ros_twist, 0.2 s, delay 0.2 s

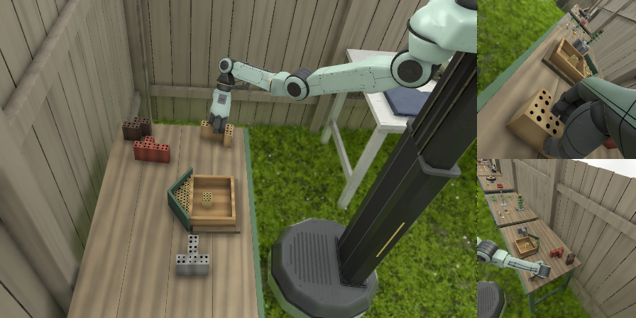R 645 -239 75, 14 -1 -99, 2 100 0, 29, tips 20 31 148, 31 79 150, 8 79 149, -13 48 76. Base. Camera 583 955 1174, -3 -68 -73, -99 -7 10

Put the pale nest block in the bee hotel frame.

twist: {linear: {x: -0.005, y: 0.019, z: 0.099}, angular: {x: 0.00, y: 0.00, z: -0.04}}
gripper: {position: 0.014}
thumb: {thumb_x: 0.000, thumb_y: 0.000, thumb_z: 0.000}
index: {index_x: 0.000, index_y: 0.000, index_z: 0.000}
middle: {middle_x: 0.000, middle_y: 0.000, middle_z: 0.000}
ring: {ring_x: 0.000, ring_y: 0.006, ring_z: -0.009}
cmd_vel: {linear: {x: 0.000, y: 0.000}, angular: {z: 0.00}}
